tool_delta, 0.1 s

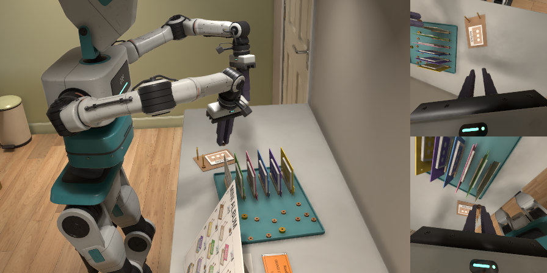R 17 762 1335, -13 96 26, -89 0 -46, 13. L 112 724 1595, 4 97 -22, -40 22 89, 22. Base. Camera 1761, -3 49 87, 100 6 0

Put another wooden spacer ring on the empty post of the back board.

R453498524500499499487 L500500500 B500500500
